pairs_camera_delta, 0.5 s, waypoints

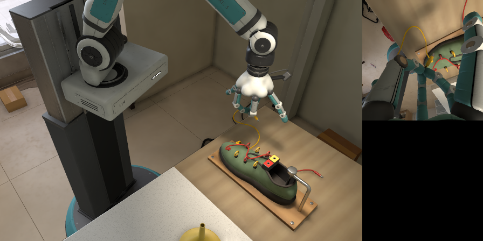R 213 -28 985, 0 73 68, -66 52 -55, 0, tips 0 -8 135, 102 -33 138, 6 5 136, -5 4 136, -102 -33 138. Base. Camera 825, 0 -73 -69

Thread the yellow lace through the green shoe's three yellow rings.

position x=-67 y=+72 z=-2 rotation rx=-10.3 ry=+15.5 rz=+1.4 grip=+1 thumb thumb_x=+0 thumb_y=+6 thumb_z=-4 index index_x=+0 index_y=+0 index_z=+0 middle middle_x=-5 middle_y=-3 middle_z=-4 ring ring_x=+5 ring_y=-3 ring_z=-3 little little_x=-4 little_y=-1 little_z=-4 | base forward=+0 left=+0 turn_left=+0.0
